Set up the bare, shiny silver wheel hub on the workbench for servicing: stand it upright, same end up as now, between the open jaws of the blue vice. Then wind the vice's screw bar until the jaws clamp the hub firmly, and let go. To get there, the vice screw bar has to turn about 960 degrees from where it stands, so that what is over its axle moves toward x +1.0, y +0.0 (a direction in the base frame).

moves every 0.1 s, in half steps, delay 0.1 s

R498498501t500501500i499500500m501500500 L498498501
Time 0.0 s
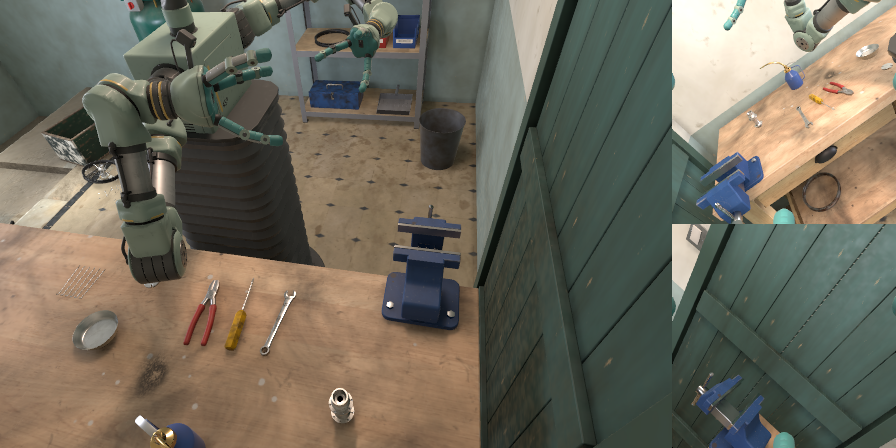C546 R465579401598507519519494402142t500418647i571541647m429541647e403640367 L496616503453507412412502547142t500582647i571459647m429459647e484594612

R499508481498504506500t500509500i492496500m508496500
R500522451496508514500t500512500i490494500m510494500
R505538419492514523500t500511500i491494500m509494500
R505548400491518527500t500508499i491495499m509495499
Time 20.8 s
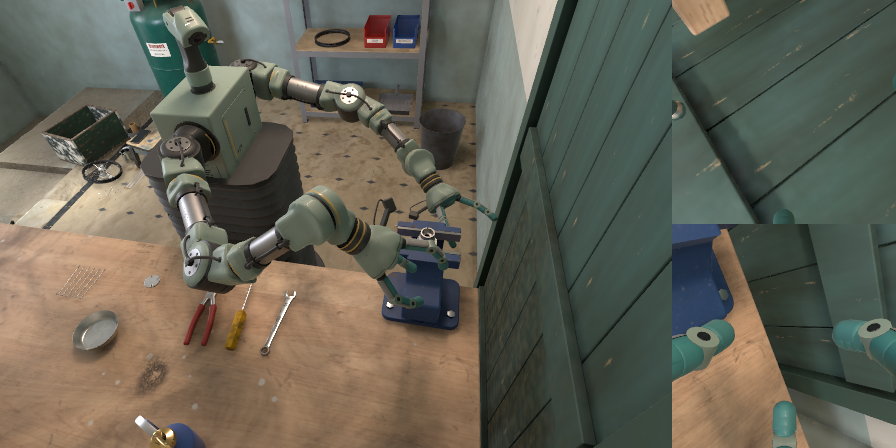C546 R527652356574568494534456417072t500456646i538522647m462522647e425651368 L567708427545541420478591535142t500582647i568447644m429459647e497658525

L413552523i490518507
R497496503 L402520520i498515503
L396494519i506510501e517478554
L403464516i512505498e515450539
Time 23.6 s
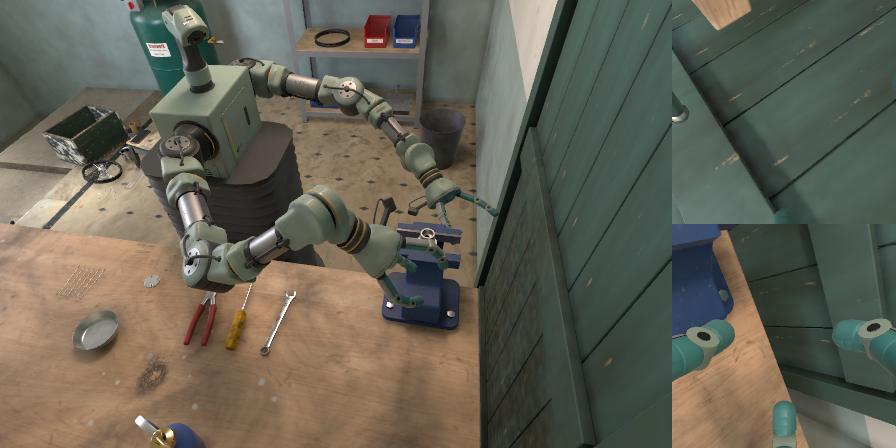C546 R526652356574567494534456417072t500456646i538522647m462522647e425650368 L568698424544540420479592534142t500582647i572453645m429459647e497651522

L501524511i484519508
L501526511i484520508
L501528511i485525508
L501530511i484528509
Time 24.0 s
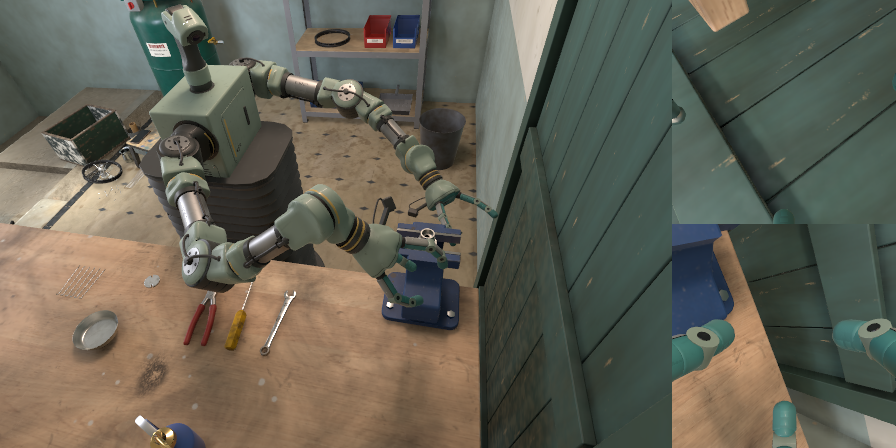C546 R526651356574567494534456417072t500456646i538522647m462522647e425650368 L568699424544540420478592533142t500582647i572450644m429459647e496652521

L499532512i483530509
L499496504500500500500i483531509
Li482534509
Li482534508
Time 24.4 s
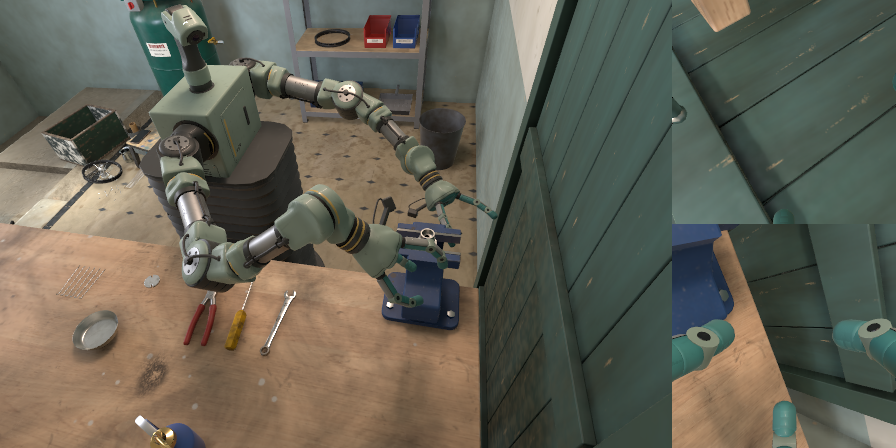C546 R527652356574567494534456417072t500456646i538522647m462522647e425650368 L568698424543539419476592531142t500582647i572459646m429459647e496652521

Li482527506
Li482525506
Li482523506
L498506514508500492500
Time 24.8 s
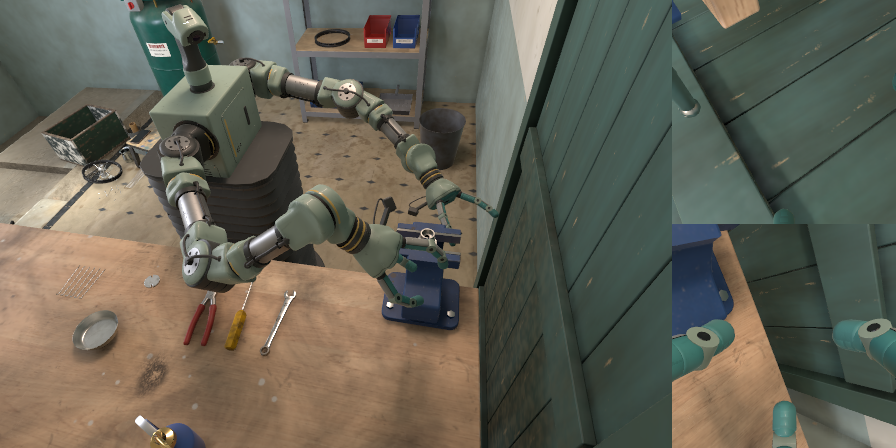C546 R526651356574567494534456417072t500456646i538522647m462522647e425650368 L568697424543539419476592531142t500582647i571462647m429459647e496652521

L496488522514502487500i483522505
L493474533514502485500i484521505
L490470545i485519504
L494470563i487516504
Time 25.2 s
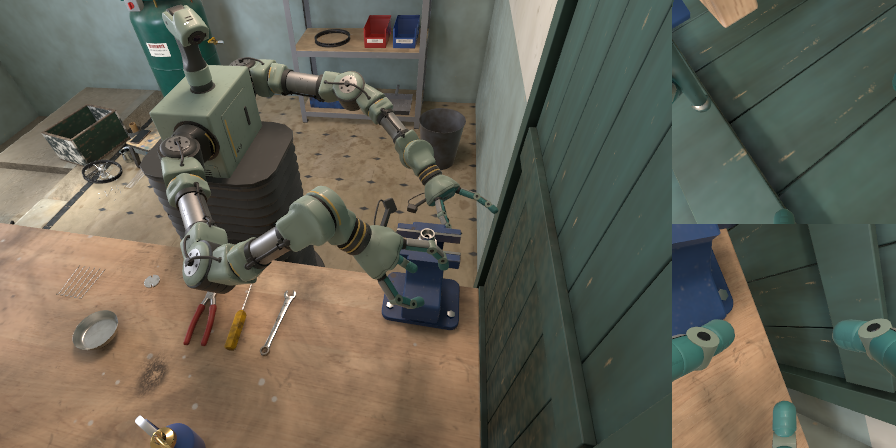C546 R527652356573568494534456417072t500456646i538522647m462522647e425650368 L567694425545541421480591536142t500582647i567465649m429459647e498647523

L503470583i489514503
L511468594i497504501
L516464597i510485497
R496498499 L514466588i513482495
